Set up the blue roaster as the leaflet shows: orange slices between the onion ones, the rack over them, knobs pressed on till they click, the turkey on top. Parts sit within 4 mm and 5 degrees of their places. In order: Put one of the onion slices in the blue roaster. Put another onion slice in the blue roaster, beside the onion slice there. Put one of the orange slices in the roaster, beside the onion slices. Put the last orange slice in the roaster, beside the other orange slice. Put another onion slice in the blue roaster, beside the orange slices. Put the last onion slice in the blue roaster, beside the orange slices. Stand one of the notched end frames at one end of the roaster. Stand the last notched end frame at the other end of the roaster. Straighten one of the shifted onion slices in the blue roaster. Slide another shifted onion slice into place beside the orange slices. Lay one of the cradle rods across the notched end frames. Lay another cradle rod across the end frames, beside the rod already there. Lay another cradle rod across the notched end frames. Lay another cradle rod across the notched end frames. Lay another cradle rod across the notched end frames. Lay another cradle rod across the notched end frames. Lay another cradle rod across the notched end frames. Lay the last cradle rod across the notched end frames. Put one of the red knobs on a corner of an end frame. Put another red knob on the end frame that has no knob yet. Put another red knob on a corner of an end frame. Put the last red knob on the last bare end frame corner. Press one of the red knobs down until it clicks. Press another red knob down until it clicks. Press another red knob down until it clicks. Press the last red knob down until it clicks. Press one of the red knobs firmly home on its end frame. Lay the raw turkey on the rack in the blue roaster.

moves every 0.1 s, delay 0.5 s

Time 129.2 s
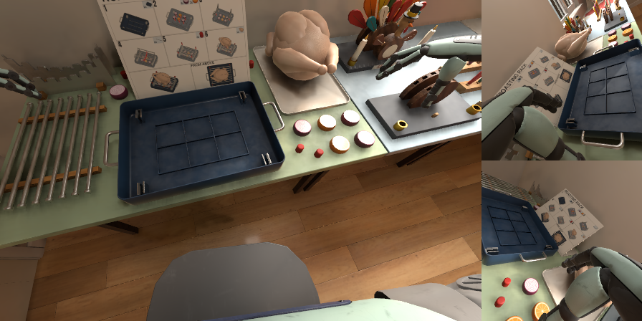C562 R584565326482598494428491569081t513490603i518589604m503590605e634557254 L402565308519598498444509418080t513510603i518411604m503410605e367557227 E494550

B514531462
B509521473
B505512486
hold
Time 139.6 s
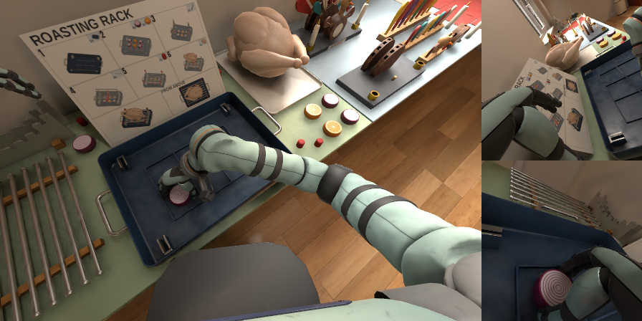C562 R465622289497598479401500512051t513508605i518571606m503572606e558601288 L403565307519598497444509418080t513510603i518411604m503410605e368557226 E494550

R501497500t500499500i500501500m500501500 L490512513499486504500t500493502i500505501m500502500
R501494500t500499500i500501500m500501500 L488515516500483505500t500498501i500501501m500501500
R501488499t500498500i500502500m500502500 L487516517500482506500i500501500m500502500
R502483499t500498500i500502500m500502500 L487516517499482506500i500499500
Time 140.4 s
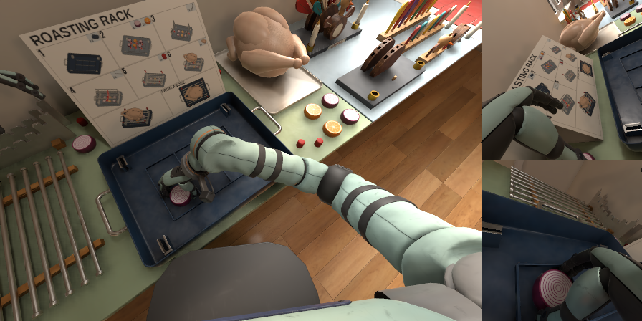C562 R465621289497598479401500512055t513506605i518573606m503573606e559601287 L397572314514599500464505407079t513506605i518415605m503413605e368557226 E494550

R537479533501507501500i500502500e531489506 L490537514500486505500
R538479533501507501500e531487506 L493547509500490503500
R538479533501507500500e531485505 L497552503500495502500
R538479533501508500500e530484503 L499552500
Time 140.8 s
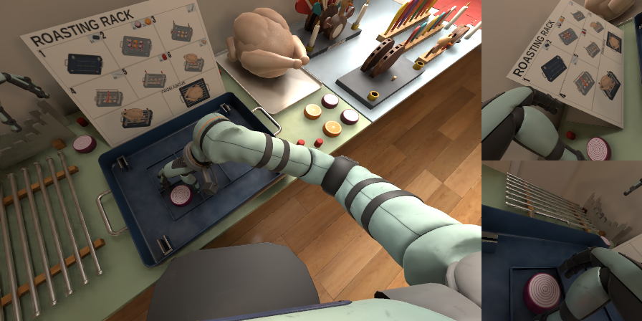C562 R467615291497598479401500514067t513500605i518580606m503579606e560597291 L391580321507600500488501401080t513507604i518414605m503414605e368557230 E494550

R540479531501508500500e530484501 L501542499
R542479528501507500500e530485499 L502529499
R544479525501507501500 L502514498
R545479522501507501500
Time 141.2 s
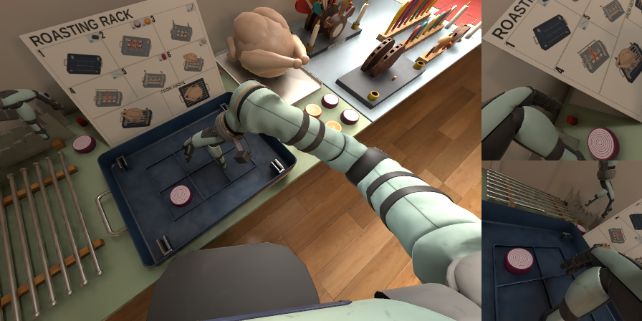C562 R482606305493598481403498524080t513493604i518586605m503585606e574592294 L386596328501600500510500400080t513507604i518414605m503414605e370564233 E494550

R547479518501508500500 L501498499
R548479514501508500500e532485487
R549479510501507500500e531486484
R550480507500507500500e532485481
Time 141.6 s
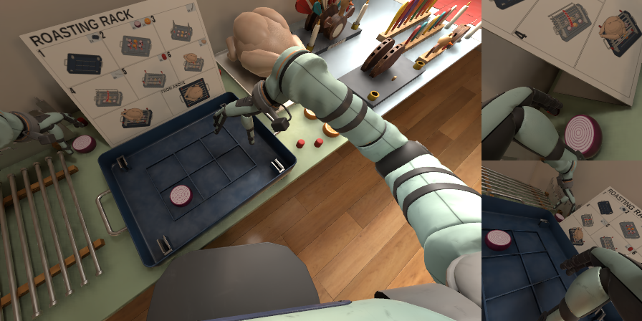C562 R500597319491598483406497535080t513493604i518585606m503585606e588585294 L386615328500600500511500401080t513507604i518414605m503414605e373576232 E494550

R551480503500507501500e532484477
R552481499501507501500e531484474
R552481497501507500500e529484472
R552482496500506500500e525484471
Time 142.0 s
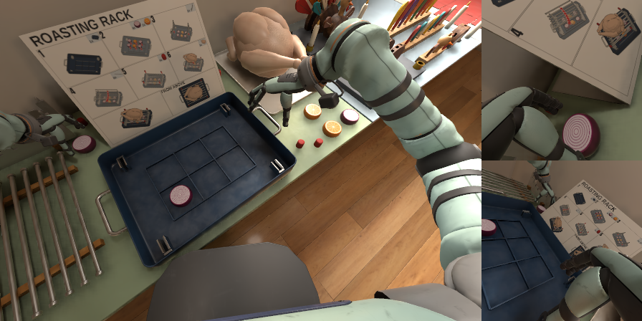C562 R520588327487598486411495546080t513493604i518585606m503585606e603578290 L385616328500600500511500401080t513507604i518414605m503414605e373576232 E494550

R552482495500506500500e522484470
R552482495500507500500e519486471
R551482495500507500500e516488473 L500499499
R549483495500506500500e513489476
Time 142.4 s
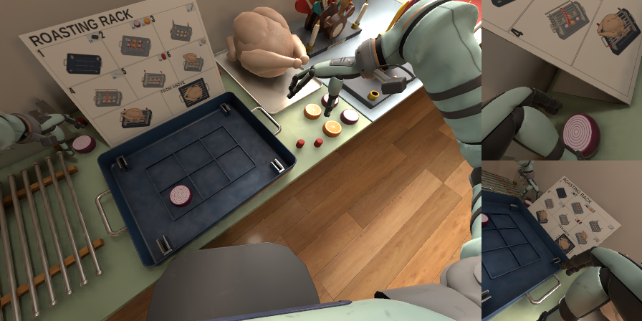C562 R545578329484598489418493556080t513493604i518585606m503585606e617571279 L385616328500600500511500401080t513507604i518414605m503414605e373576232 E494550

R539486496500505500500e508492483
R528490497500503499500
R515495498500502499500
R505499499
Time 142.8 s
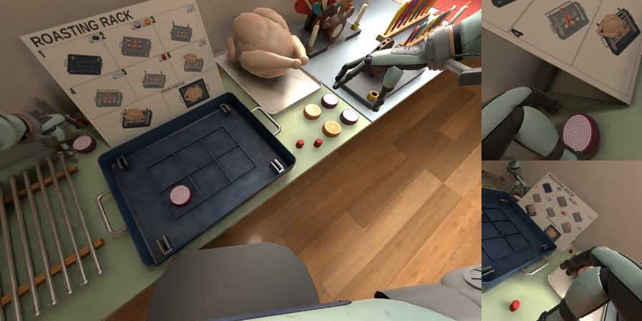C562 R568570328482598492424491564080t513493604i518585606m503585606e628565265 L385617328500600500511500401080t513507604i518414605m503414605e373577232 E494550

hold
hold
hold
R500498498
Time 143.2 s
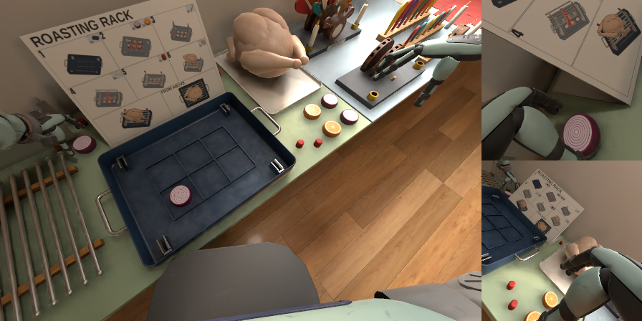C562 R583565327481598494428491569080t513493604i518585606m503585606e632561256 L385617328500600500511500401080t513507604i518414605m503414605e373577232 E494550

L500497498
hold
hold
L500498499
hold
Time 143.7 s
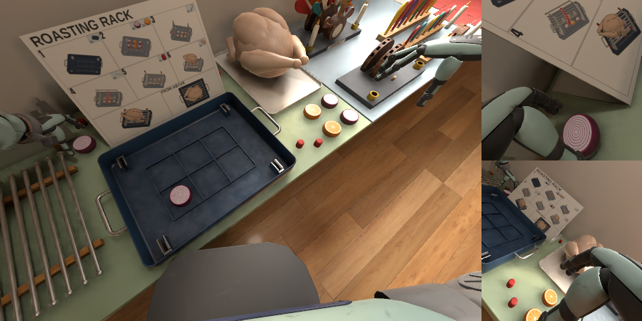C562 R584565327482598494428491569080t513493604i518585606m503585606e632561256 L385617328500600500511500401080t513507604i518414605m503414605e373577232 E494550

hold
L500507500t500494500i500504500m500506500
L500515500t500488500i500510500m500511500
L499517500t500489500i500511500m500512500
L500515499t500490500i500510500m500512500
L500508499t500495500i500504500m500505500
L500501499t500495500i500498500m500505500
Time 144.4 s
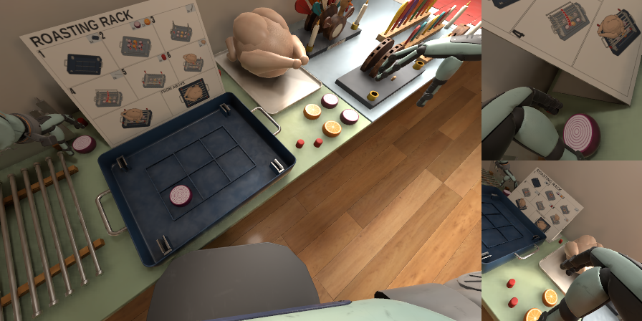C562 R583565326482598494428491569080t513493604i518585606m503585606e632561256 L385616328500600500511500401080t513507604i518414605m503414605e373576232 E494550

Lt500494500i500501500m500501500
Lt500489500i500505500m500502500
Lt501485499i500509500m500504500
Lm500505499
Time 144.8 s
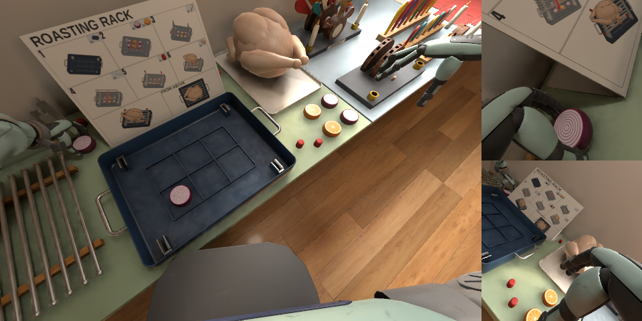C562 R583565326482598494428491569080t513493604i518585606m503585606e632561256 L385623328500600500511500401057t513495605i518425606m504425605e375580232 E494550

L500498499m500506499
L500487500
L500474500
L500460499
L500448498
L501444498
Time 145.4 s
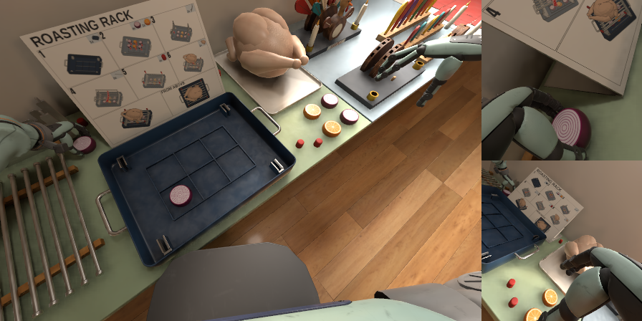C562 R583565327482598494428491569080t513493604i518585606m503585606e632561256 L385624328500600500511500401051t513492605i518428606m503428605e375580232 E494550

L504444498500502500500
L508445497500506500500e494472506
L512448495500510499500e496475505
L518456493500514499500e498480505
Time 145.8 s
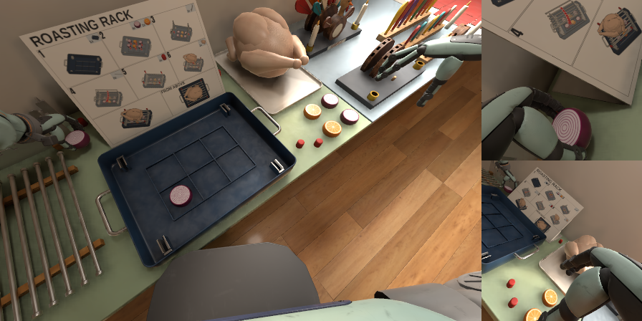C562 R584565326482598494428491569080t513493604i518585606m503585606e632561256 L385614328500600500511500401050t513491605i518428606m503429605e373575232 E494550

L523467491500517500500e500488506
L526481490499519500500
L526491490499519499500
L526498491500519499500
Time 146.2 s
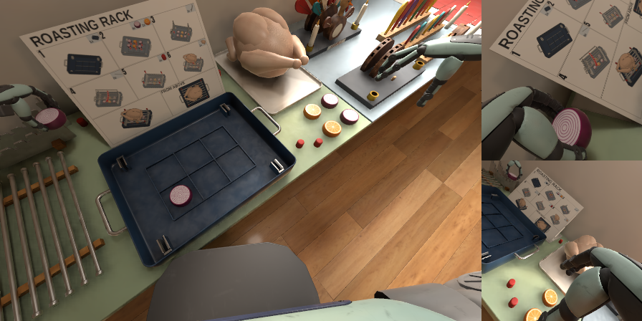C562 R584565326482598494428491569080t513493604i518585606m503585606e632561256 L387590328499600500507500400050t513491605i518428606m503429605e369561234 E494550

L526502491500519499500
L525504490500519499500
L525504490500519500500
L526504490500519500500
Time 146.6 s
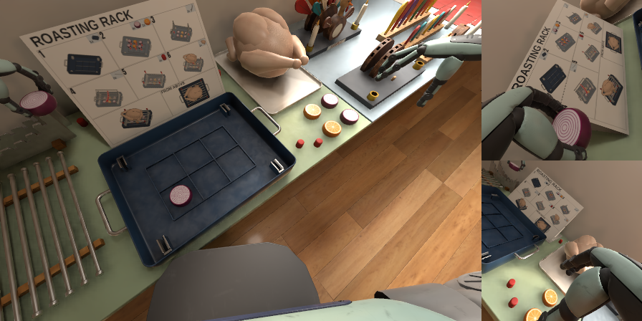C562 R583565326482598494428491569080t513493604i518585606m503585606e632561256 L396576324499600500482500402050t513491605i518428606m503429605e368554236 E494550

L526504490500519499500
L525504490500519499500e505513511
L525504490500518500500e506513513
L526504491500518500500
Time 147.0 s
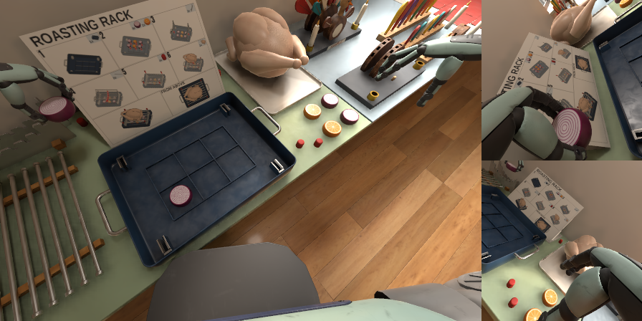C562 R583565326482598494428491569080t513493604i518585606m503585606e632561256 L408577320500600500455500411050t513491605i518428606m503429605e369557237 E494550

L526503491500519500500t499487498
L525503490500519499500
L525504490499518499500
L525505490499518500500
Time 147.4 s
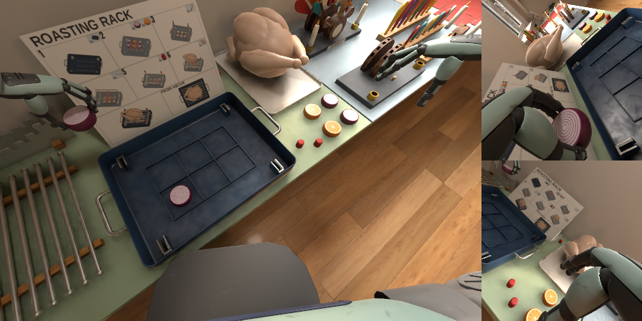C562 R583565326482598494428491569080t513493604i518585606m503585606e632561256 L419579316500600501431500427050t513491605i518428606m503429605e370561240 E494550

L525505491500519500500
L525510491500519499500
L525518491500518499500e515521515
L522530491500516500500t501487499e517529510
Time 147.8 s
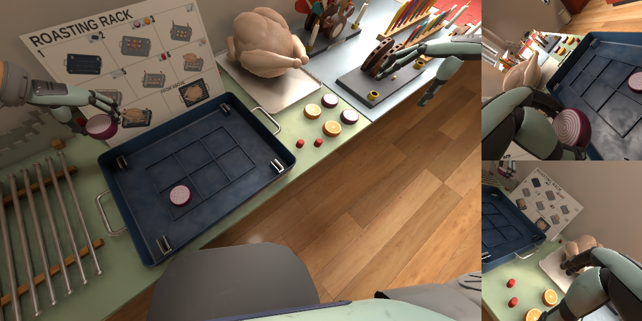C562 R583565326482598494428491569080t513493604i518585606m503585606e632561256 L431581312500600501414500450050t512491604i518428606m503429605e373565246 E494550

L519541492500514500500
L513548494500510500500
L506549496500505500500
L502539498
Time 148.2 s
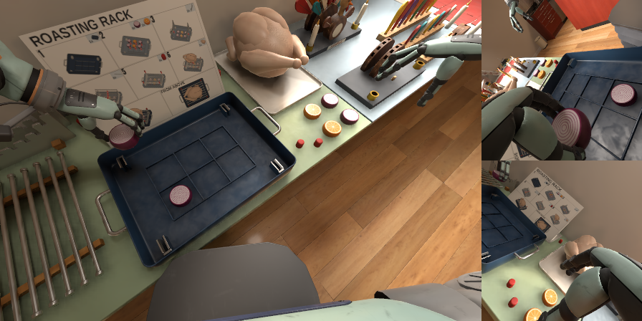C562 R583565326482598494428491569080t513493604i518585606m503585606e632561256 L442585309500600500403500477050t512491604i518428606m503429605e377569253 E494550

L500527498501501500500e510520491
L500513498
L500503499
hold
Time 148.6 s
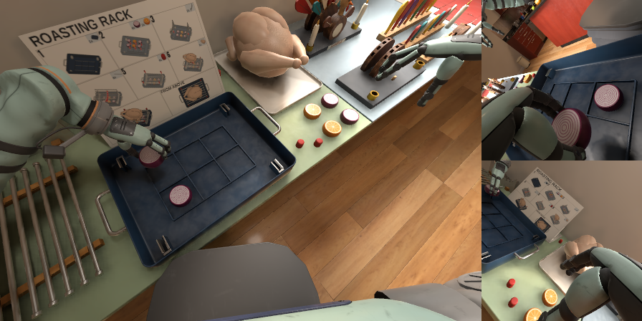C562 R583565326482598494428491569080t513493604i518585606m503585606e632561255 L450603306500600500400500498050t512491604i518428606m503429605e384582255 E494550

hold
L498504501
L497510502
L498512501
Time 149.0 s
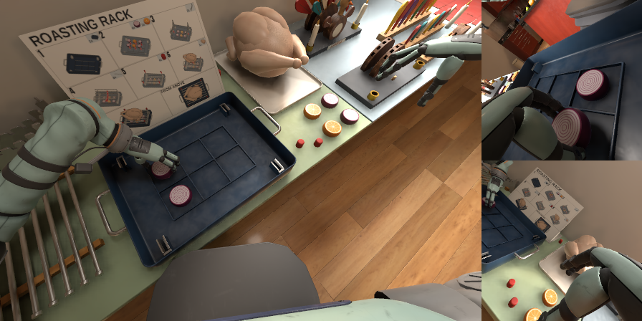C562 R583565326482598494428491569080t513493604i518585606m503585606e632561256 L451616305500600500400500500050t512491604i518428606m503429605e388591251 E494550

L499511499
L499506499
hold
Lt502487499i499508499
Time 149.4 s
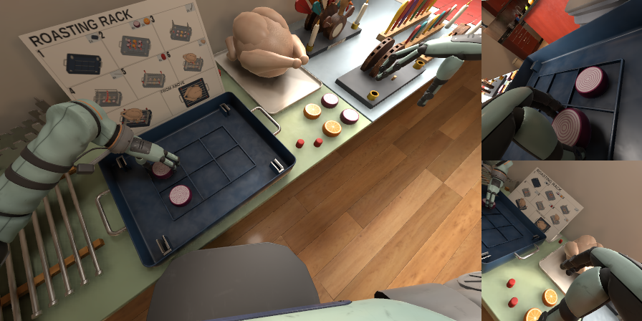C562 R583565326482598494428491569080t513493604i518585606m503585606e632561256 L451618306500600500400500500050t512491604i518428606m503429605e388592250 E494550

hold
R499500500 Lt501490500i499506500m500504500
R496508506500504499500 Lt500497500i500502500m500501500
R493517514500508498500 Lt499500500i501499501m500499500
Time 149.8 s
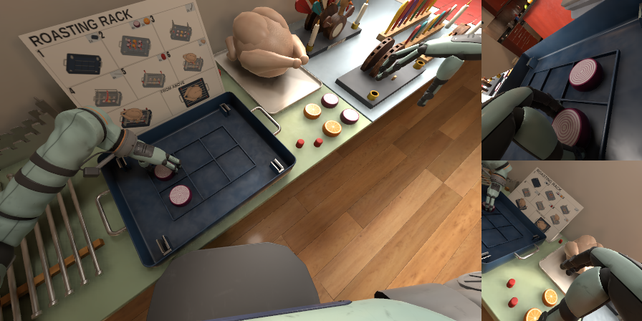C562 R583565326482598494428491569080t513493604i518585606m503585606e632561256 L450622306500600500400500500050t512491604i518428606m503429605e389594249 E494550

R490526521500512496500 L499496499t499501500i501499501m500498500
R488533526500515495500e490517515 L499493500t499501500i500498500m500498500
R487536528501516496500 L499488500t500502500i500498500m500498500
R486536529501516496500 L499484499500499500500t500507500i500494500m500495500
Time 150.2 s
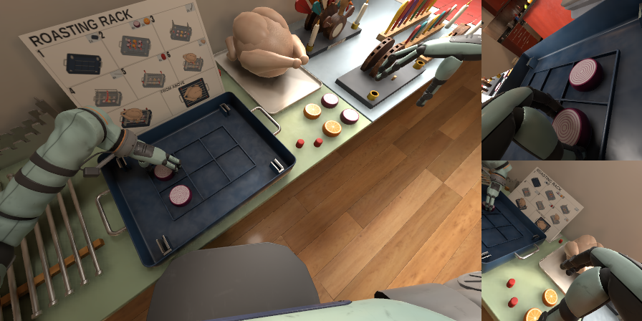C562 R583565327482598494428491569080t513493604i518585606m503585606e632561256 L450622306500600500400500500050t514491605i517428605m503429605e389594249 E494550

R486536529501516495500 L496480498500497499500t500512500i500489499m500490500
R487536529501516495500e480523521 L490476499499495499500t500512500i500490499m500490500
R486536528502516495500e477525521 L480471499498489498500i500495499
R486536528502517495500e474524521 L471467499498484497500
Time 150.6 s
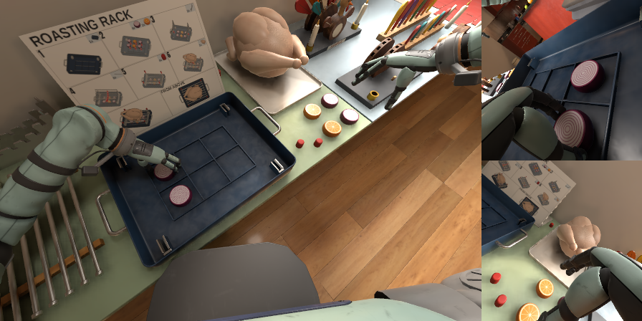C562 R579579338486599496443496582080t513493604i518585606m503585606e629566260 L450621307500600500400500500055t513493605i518426606m503426605e389593249 E494550

R486535528501516495500 L468466499498482496500e481481482
R487534526501515495500 L467466499498482496500e483480481
R491529518501511496500 L467467499497482497500e483477481
R496521509501506498500 L467466499497481497500e484475481
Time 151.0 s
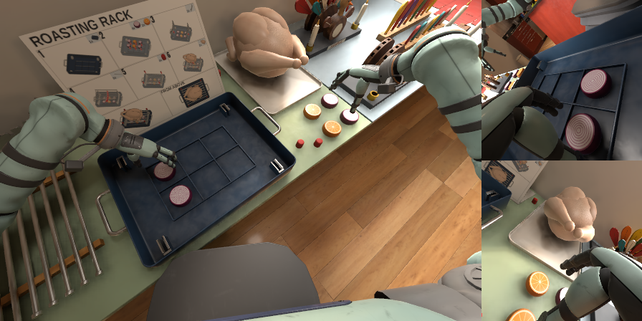C562 R574596351492600498464499593080t513493604i518585606m503585606e622574269 L447611306500600500400500493078t513506605i518414605m503416605e385588250 E494550

R499511503 L467466498498481497500e486476481
R500502500 L468465498498482497500
L468466499498482497500
L468466499497481497500
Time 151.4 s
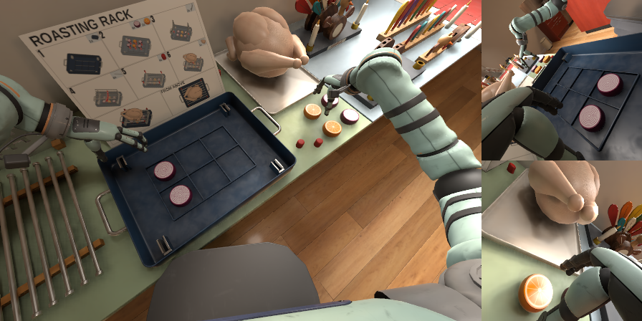C562 R568612363499600499486501599080t513493604i518585606m503585606e611583278 L433597306506600498406505467080t513507604i518414605m503415605e377579242 E494550

L468466499497482497500
L469468499498483497500
L475474498498486498500
L483481498499490499500
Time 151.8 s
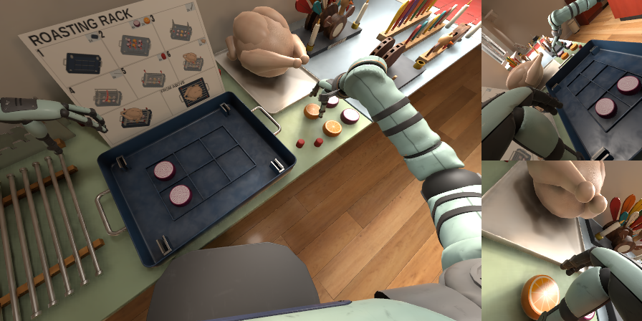C562 R568616364500600500489500599080t513493604i518585606m503585606e608586279 L419582306512599497420508441080t513507604i518414605m503415605e370567233 E494550

L492489499500495500500
L498496499500498500500
hold
hold
